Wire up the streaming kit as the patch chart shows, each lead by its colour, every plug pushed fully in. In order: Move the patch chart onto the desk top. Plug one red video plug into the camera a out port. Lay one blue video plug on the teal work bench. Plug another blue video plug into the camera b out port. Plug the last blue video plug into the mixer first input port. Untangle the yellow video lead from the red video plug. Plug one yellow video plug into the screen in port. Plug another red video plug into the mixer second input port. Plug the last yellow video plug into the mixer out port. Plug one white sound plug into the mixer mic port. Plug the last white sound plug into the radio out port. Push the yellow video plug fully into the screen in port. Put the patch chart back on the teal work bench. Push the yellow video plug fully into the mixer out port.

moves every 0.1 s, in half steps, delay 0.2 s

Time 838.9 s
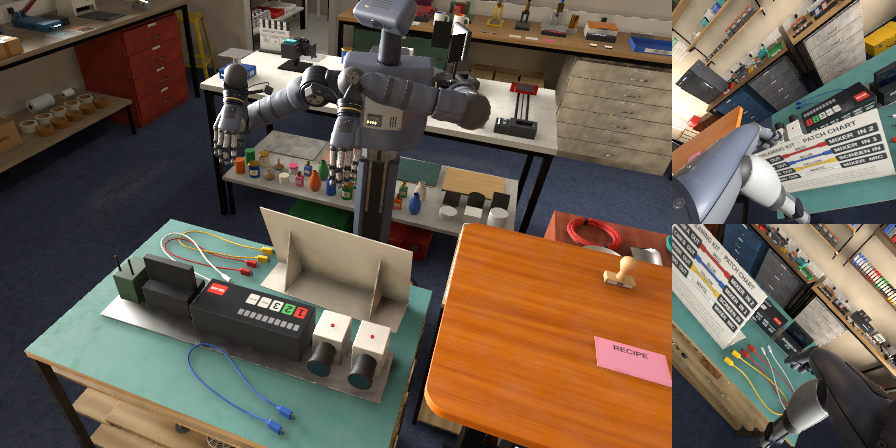C537 R433670565500600500487500401096t515488623i521606624m504606625r487607622l472604602e425680641 L510649508500600500513500599096t515512623i521394624m504394625r487393622l472396602e593615528

hold
E510500
E534499
E567497
E598496
E617495
E620495
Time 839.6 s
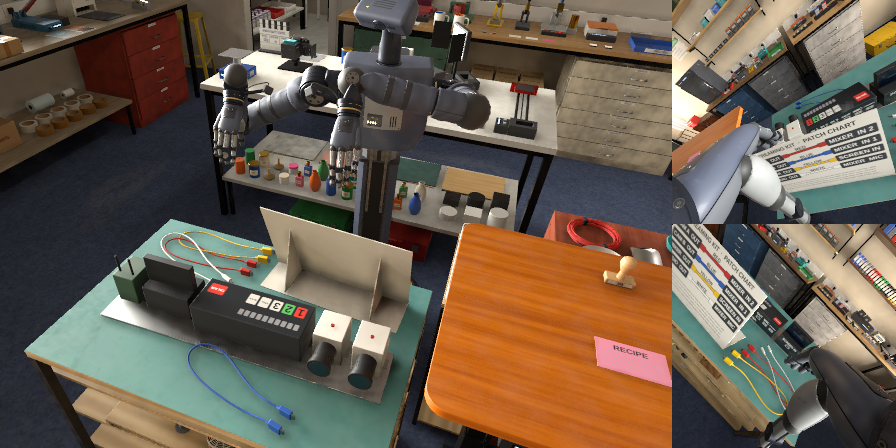C537 R433670565500600500487500401096t515488623i521606624m504606625r487607622l472604602e425680641 L510649508500600500513500599096t515512623i521394624m504394625r487393622l472396602e593615528

E605495
E576497
hold
hold
hold
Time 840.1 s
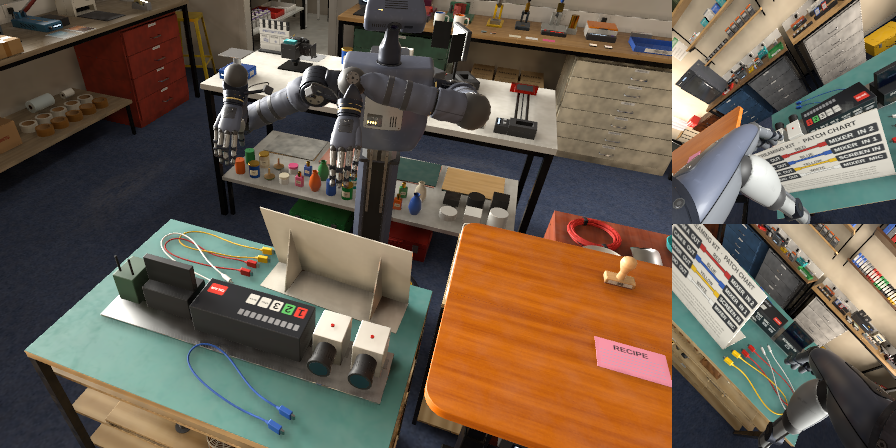C537 R433670565500600500487500401096t515488623i521606624m504606625r487607622l472604602e425680641 L510649508500600500513500599096t515512623i521394624m504394625r487393622l472396602e593615528

hold
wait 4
Li501500500r500507501l500501501
Li502500500m501500500r500533498l502518507
Lm502500500r502562474l505549500
Li502500500r502556453l507563474
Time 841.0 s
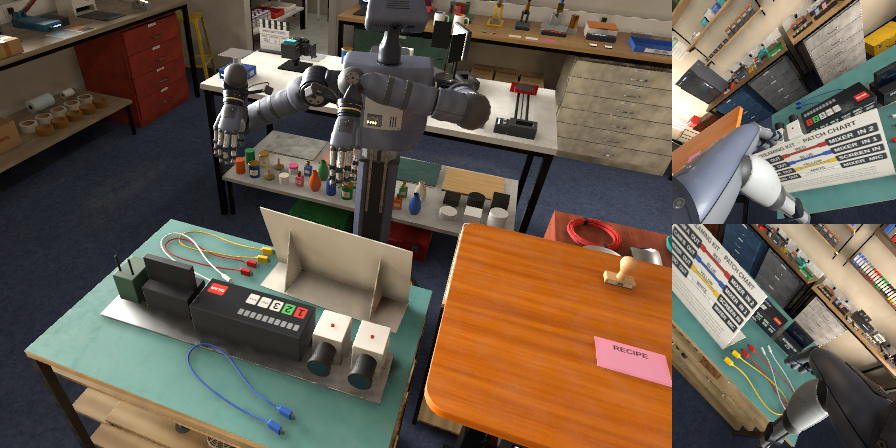C537 R433670565500600500487500401096t515488623i521606624m504606625r487607622l472604602e425680641 L510649508500600500513500599096t515512623i521394624m504394625r488394622l472396602e593615528

Lr503533451l505546452
Lr502508471l503518460
Ll500501479
Ll501500496
Lr500499496l501499497
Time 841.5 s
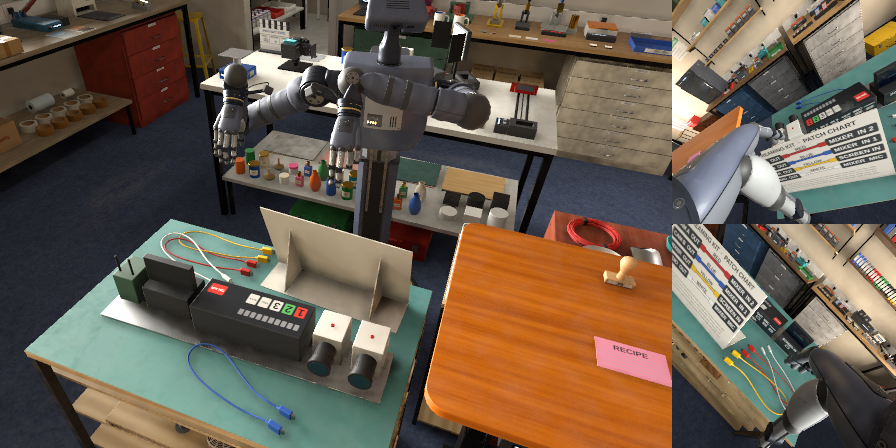C537 R433670565500600500487500401096t515488623i521606624m504606625r487607622l472604602e425680641 L510649508500600500513500599096t515512623i524395624m506394625r490460572l478462566e593615528

Ri501500500r500494501l500499500
Ri502500500m501500500r500467498l502482507 Lr500500498
Rm502500500r502438474l505451500 Lr500500499
Rm502500500r502443453l507437475
Ri501500500r503467451l505454453
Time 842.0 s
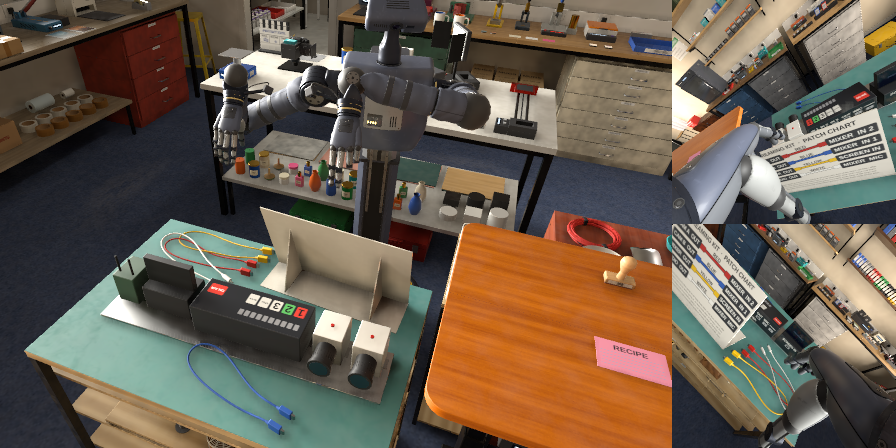C537 R433670565500600500487500401096t515488623i522605624m504606625r487597623l472600604e425680641 L510649508500600500513500599096t515512623i524395624m506394625r490460567l479461560e593615528

Rr502492471l503482460
Rl500499479
Rl501500496
Rr500501496l501501496 E493501
E472503
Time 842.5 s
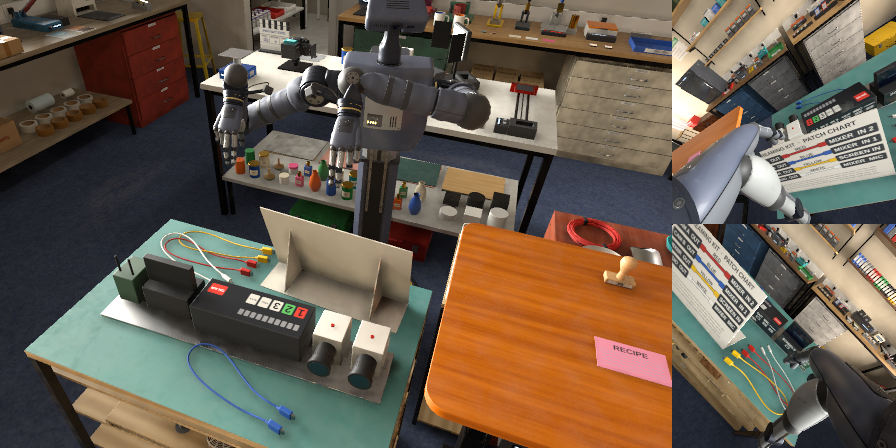C537 R433670565500600500487500401096t515488623i524605624m506606625r490539571l478538564e425680641 L510649508500600500513500599096t515512623i524395624m506394625r490460567l479461560e593615528

Rl500501498 E440507
E408511
Rr500500499 E389514
E387514
E403512
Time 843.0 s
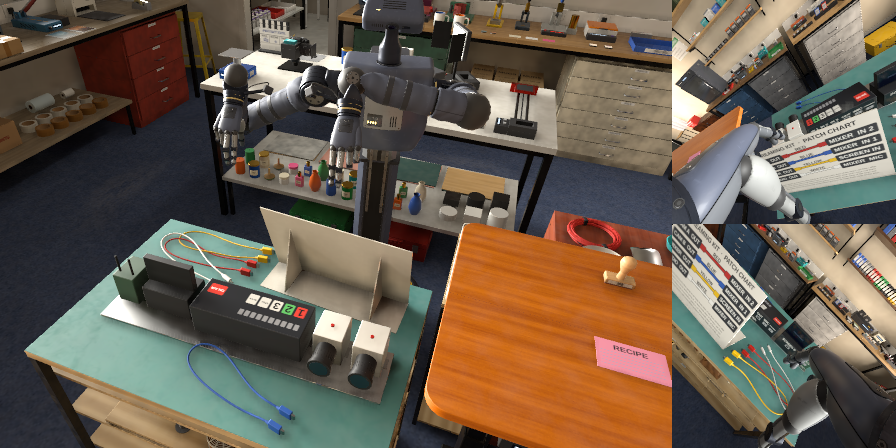C537 R433670565500600500487500401096t515488623i524605624m506606625r490540567l479539560e425680641 L510649508500600500513500599096t515512623i524395624m506394625r490460567l479461560e593615528

E434508
hold
hold
hold
hold
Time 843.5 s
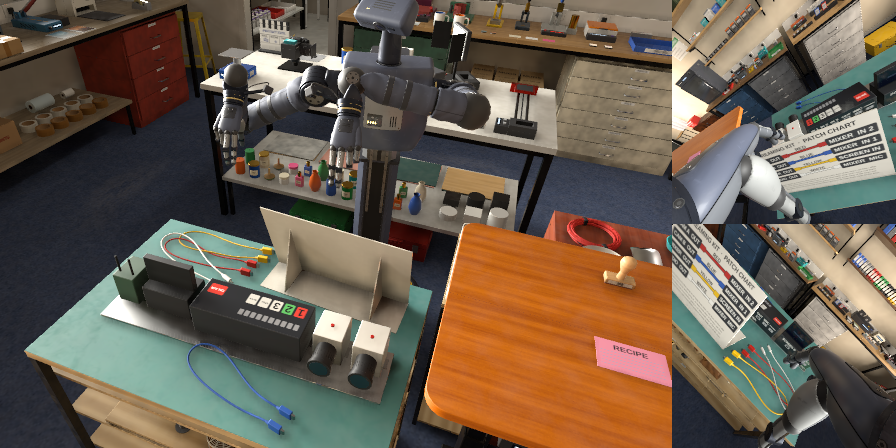C537 R433670565500600500487500401096t515488623i524605624m506606625r490540566l479539560e425680641 L510649508500600500513500599096t515512623i524395624m506394625r490460567l479461560e593615528

hold
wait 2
R500492500e500494500 L500494500e500494500
R500478500e500478500 L500478500e500478500
R500464500e500464500 L501462502e500464500
R501456502e499456498 L501454502e500458500
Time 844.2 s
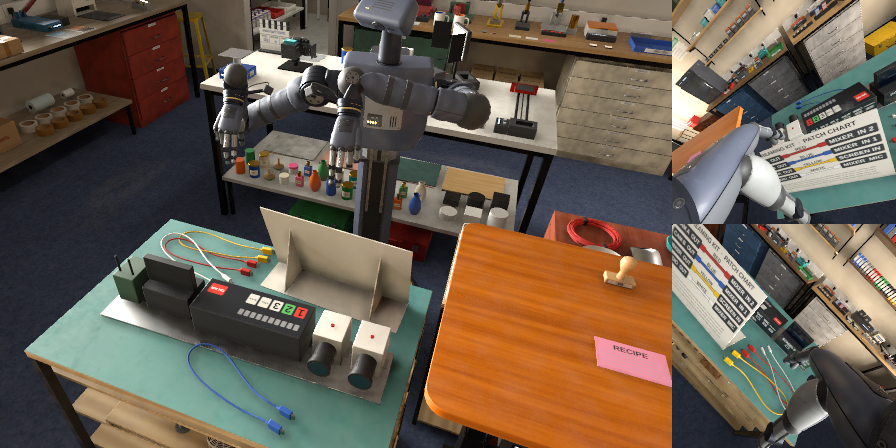C537 R433669565500600500487500401096t515488623i524605624m506606625r490540566l479539560e425680641 L510649508500600500513500599096t515512623i524395624m506394625r490460567l479461560e593614528

R501454502e499456498 L501456502e500458500
R500462500e503462503 L500464500e500460500
R500478500e503476503 L500478500e502474499
hold
hold
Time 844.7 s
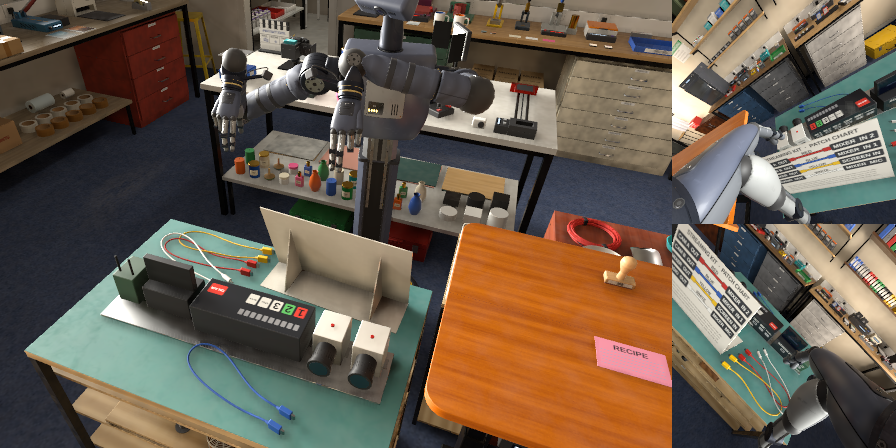C537 R433658565500600500487500401096t515488623i524605624m506606625r490540566l479539560e424669641 L510638508500600500513500599096t515512623i524395624m506394625r490460567l479461560e593603528

R502500499
hold
hold
B500500496
L500500500 B502500483
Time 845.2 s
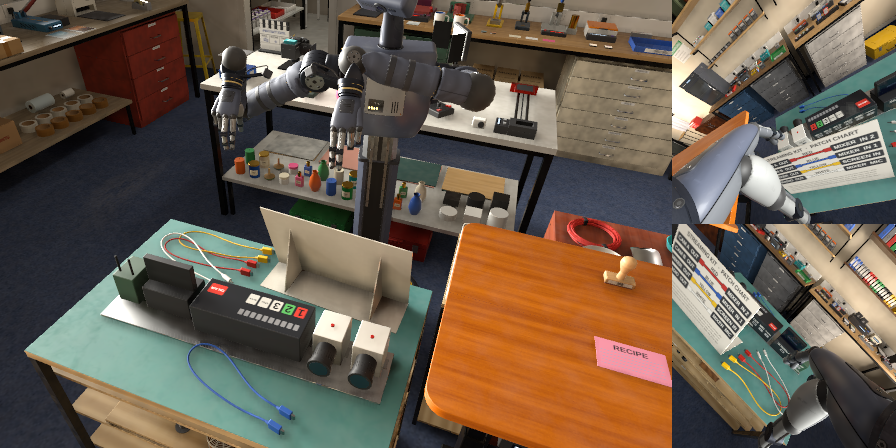C537 R433657565500600500487500401096t515488623i524605624m506606625r490540566l479539560e425668641 L510637508500600500513500599096t515512623i524395624m506394625r490460567l479461560e593602528

B504500466
R496500501 B505500450
R494502503 L493500501 B506500440
B507500436
R500500503 B507500438
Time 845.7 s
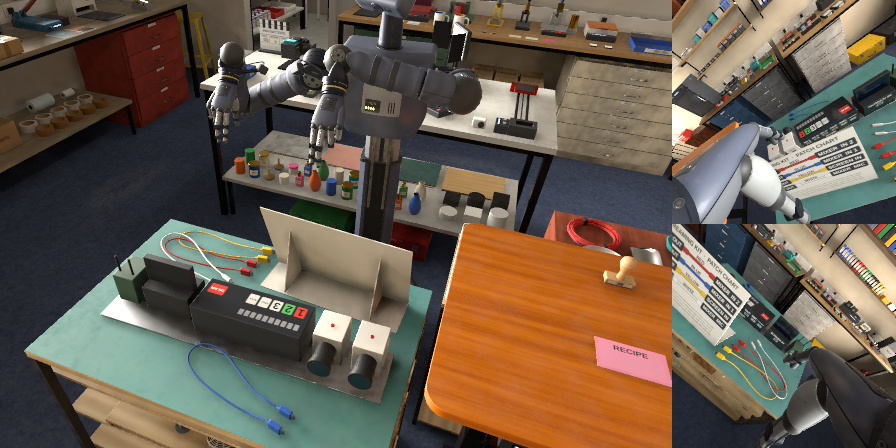C537 R426657577500600500476500403096t515488623i524605624m506606625r490540566l479539560e426668651 L495637512500600500524500597096t515512623i524395624m506394625r490460567l479461560e583602523

B506500444
B504500456
B503500472
R503498499 L506500499 B503500490
R502498497 B510500499
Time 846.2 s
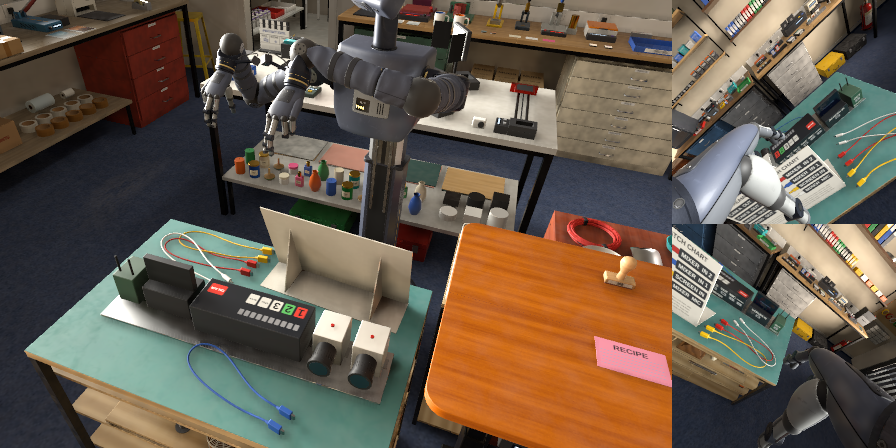C537 R417657601500600500456500410096t515488623i524605624m506606625r490540566l479539560e433668675 L471637523500600500544500590096t515512623i524395624m506394625r490460567l479461560e557602515

B525500502
B540500500
B549500499
B551500499
B548500500
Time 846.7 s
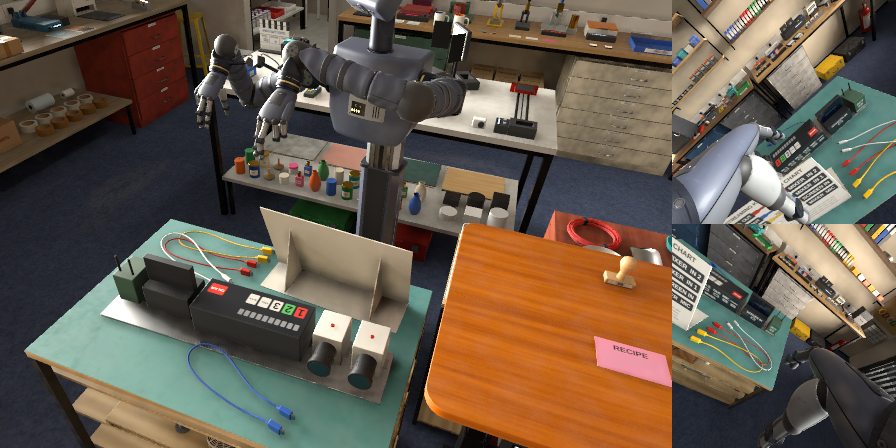C537 R412657591500600499456499410096t515488623i524605624m506606625r490540566l479539560e429668667 L466636513500600500544501590096t515512623i524395624m506394625r490460567l479461560e551602506

B539500500
B524500499
B509500501
B501500509
B501500522
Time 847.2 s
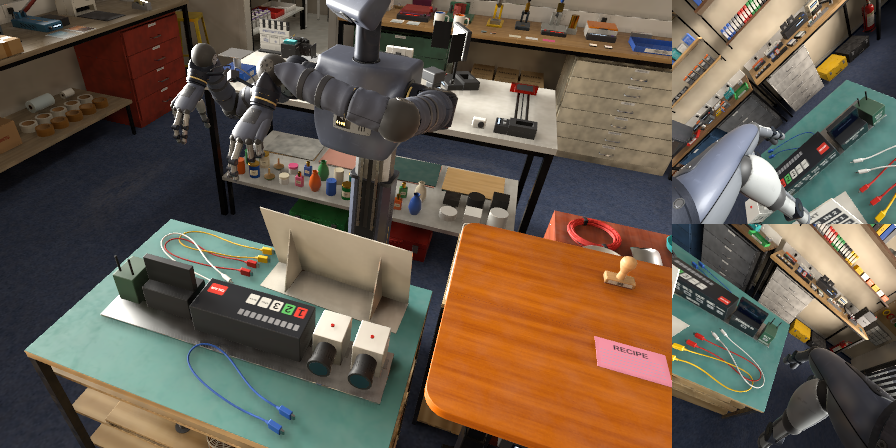C537 R402657571500600500456501410096t515488623i524605624m506606625r490540566l479539560e419668647 L455638493500600501545499590096t515512623i524395624m506394625r490460567l479461560e541602485

R503498499 L504498500 B503500536
B504500547
R502502487 L502504487 B504500557
B505500564
B506500570
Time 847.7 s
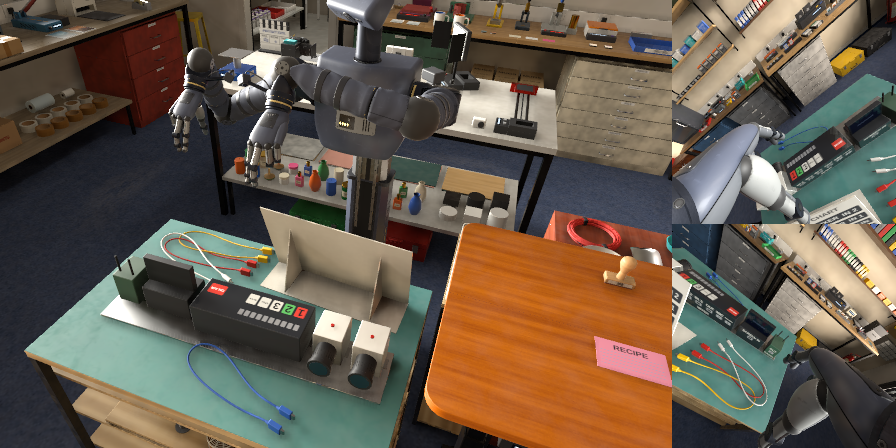C537 R405657555500600500467500406096t515488623i524605624m506606625r490540566l479539560e414668634 L468637484500600500533500594096t515512623i524395624m506394625r490460567l479461560e551602485

B506500573
L501500499 B506500574
B506500573
L502500499 B506500569
R501498502 B505500562
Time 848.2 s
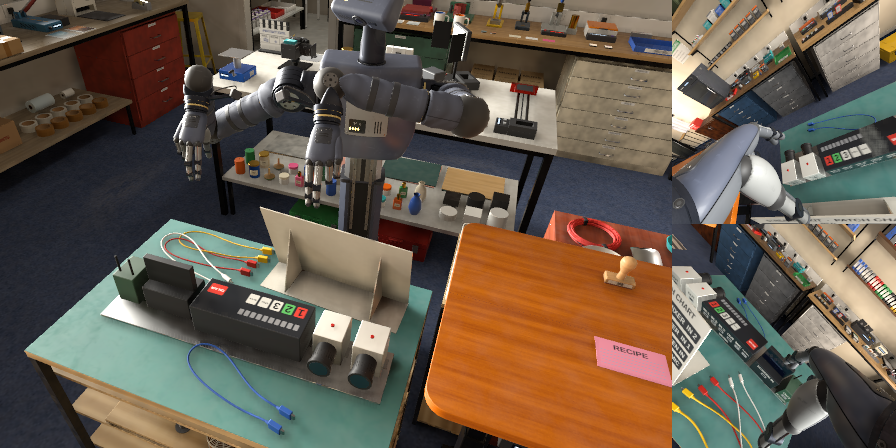C537 R421657519500600500493500400096t515488623i524605624m506606625r490540566l479539560e407668598 L500637467500600500507500600096t515512623i524395624m506394625r490460567l479461560e580602491

B505500554
B504500544
L496500502 B503500531
R496500502 B501500518
hold
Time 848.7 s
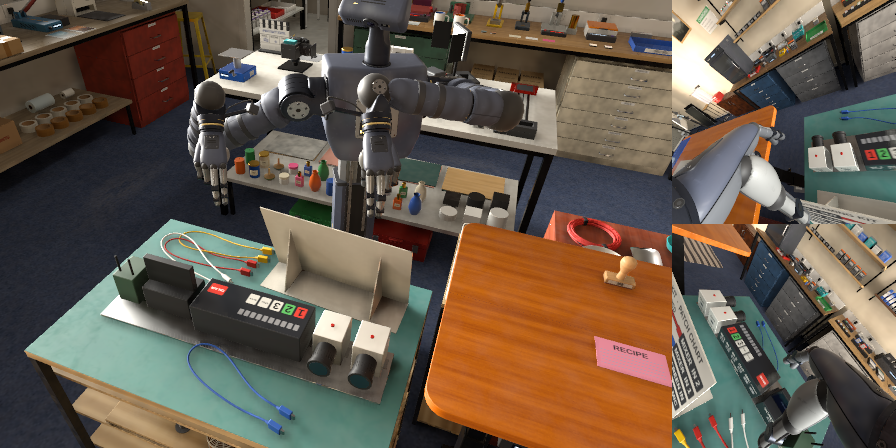C537 R439657494500600500514500401096t515488623i524605624m506606625r490540566l479539560e409667566 L528637460500600500486500599096t515512623i524395624m506394625r490460567l479461560e601602501

L495498504
hold
hold
R502500499 L503500497
hold
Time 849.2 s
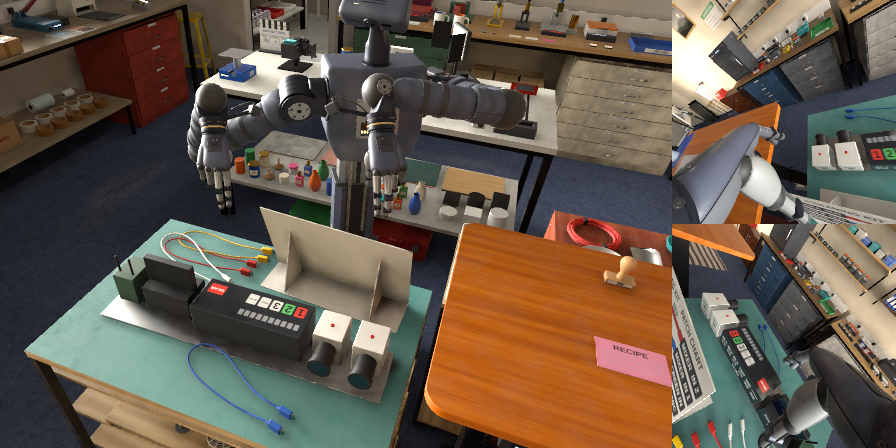C537 R440657493500600500516500401096t515488623i524605624m506606625r490540566l479539560e410668562 L529637461500600500484500599096t515512623i524395624m506394625r490460567l479461560e604602503

hold
hold
L489506509506508498500t500495501i500509501m500506500
L476516521511518495500t500488501i500515501m500512500
L465524530517528493500i500514501m500512500
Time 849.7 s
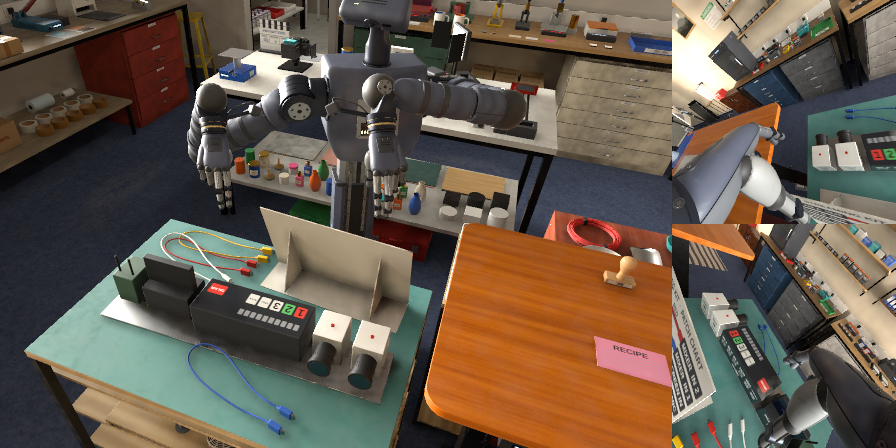C537 R440657493500600500516500401096t515488623i524605624m506606625r490540566l479539560e410668562 L529637460500600501484500599096t515512623i524395624m506394625r490460567l479461560e604602503

L454530536520536492500t500487500i500511500m500512500
L446536542524540490500t500487500i500511500m500512500e465492499
L443544545527542491500t500486500i500511500m500512500e458474504
L445554544526540496500t500487500i500510500m500512500e461498499
L447566539524534501500t500495500i500505500m500505500
